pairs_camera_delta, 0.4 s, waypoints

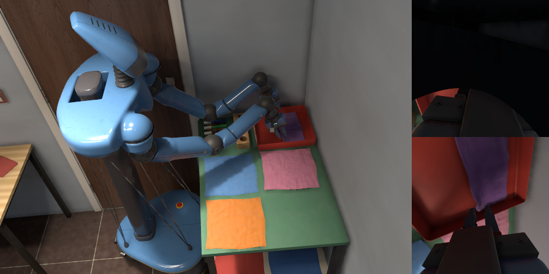R 386 -14 1928, 46 63 63, 89 -35 -30, 22. L 379 -153 2071, 46 63 62, 89 -35 -30, 33. Base. Camera 2217, -11 -71 -69

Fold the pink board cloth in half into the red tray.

R: position x=-1 y=-8 z=-24 rotation rx=-0.2 ry=-3.4 rz=+3.5 grip=+21 | L: position x=+0 y=-8 z=-24 rotation rx=-0.2 ry=-3.5 rz=+3.7 grip=+10 | base forward=+0 left=+0 turn_left=+0.0
